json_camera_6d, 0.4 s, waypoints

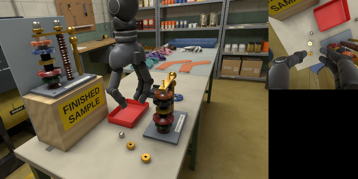R -8 30 519, 7 91 41, 81 -29 51, 38, tips 0 -31 177, 15 29 178, -15 30 178. Base. Camera 1306, -8 -91 -41
{"arm": {"position": [-0.008, 0.030, 0.519], "rotation": [-0.587, -0.296, 0.754, 0.806, -0.295, 0.513], "gripper": 0.038, "thumb": [0.000, -0.031, 0.177], "index": [0.015, 0.029, 0.178], "middle": [-0.015, 0.030, 0.178]}, "base": [0.000, 0.000, 0.000]}

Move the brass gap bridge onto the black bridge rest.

{"arm": {"position": [0.044, -0.055, 0.530], "rotation": [-0.142, -0.398, 0.906, 0.987, -0.130, 0.098], "gripper": 0.038, "thumb": [0.000, -0.031, 0.177], "index": [0.015, 0.030, 0.178], "middle": [-0.015, 0.030, 0.178]}, "base": [0.000, 0.000, 0.000]}
